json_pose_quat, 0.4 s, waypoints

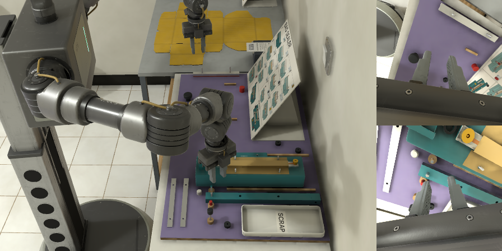R 522 -279 907, 1 0 -100, 86 52 1, 29. L 511 341 985, 0 0 -100, 99 11 0, 28. Base. Camera 428 -1270 1973, 1 76 -65, 100 -6 -6
{"right": {"position": [0.522, -0.279, 0.907], "rotation": [0.003, 0.491, 0.871, 0.003], "gripper": 0.029}, "left": {"position": [0.511, 0.341, 0.985], "rotation": [0.001, 0.666, 0.746, 0.001], "gripper": 0.028}, "base": [0.000, 0.000, 0.000]}

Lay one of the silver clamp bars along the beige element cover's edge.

{"right": {"position": [0.426, -0.314, 0.875], "rotation": [0.002, 0.712, 0.702, 0.001]}, "left": {"position": [0.511, 0.340, 0.985], "rotation": [0.003, 0.661, 0.750, -0.001]}}
